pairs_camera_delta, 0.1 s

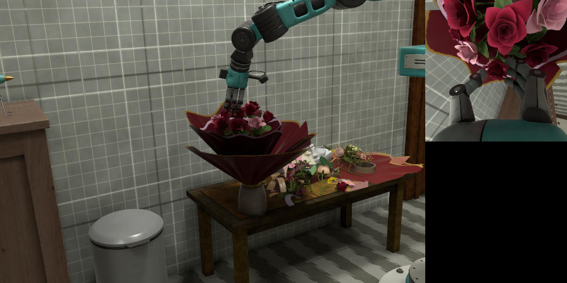R 58 -122 1290, -17 78 60, 3 62 -79, 33, tips 0 -23 122, 19 21 123, 0 24 124, -19 20 123. Camera 604, -6 -97 -25

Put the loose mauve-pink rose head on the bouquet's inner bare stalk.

position x=+1 y=+3 z=+1 grip=-15 thumb thumb_x=+0 thumb_y=+3 thumb_z=+0 index index_x=+0 index_y=-1 index_z=-1 middle middle_x=+0 middle_y=-3 middle_z=+0 ring ring_x=+0 ring_y=+0 ring_z=+0
